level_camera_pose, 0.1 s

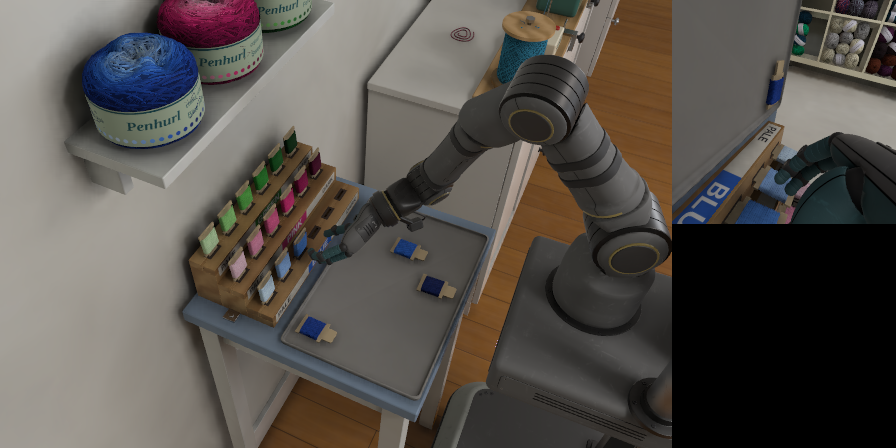R -23 851 731, -77 55 32, -39 -2 -92, 42, tips 12 12 104, 18 66 105, 3 67 105. Base. Camera 922, 0 74 68, 100 0 0
R494713433423555532461498408042t500500500i500500500m500500500 B500500500

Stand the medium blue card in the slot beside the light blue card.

R502712433435572525462497408043m500501500
